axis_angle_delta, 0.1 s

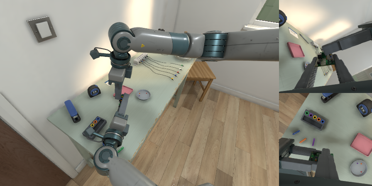R 738 -72 980, 12 4 -99, 43 -90 1, 0. L 714 -84 959, 41 -91 0, -31 -14 94, 44. Camera 453 230 1390, 37 -62 -69, -85 -53 3

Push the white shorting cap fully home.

right position: -0.2 -0.1 -0.1; rotation: -0.33 0.94 0.08 0.4; gripper: 0.0
left position: 0.2 0.1 0.1; rotation: -0.28 -0.13 0.95 0.4; gripper: 3.4
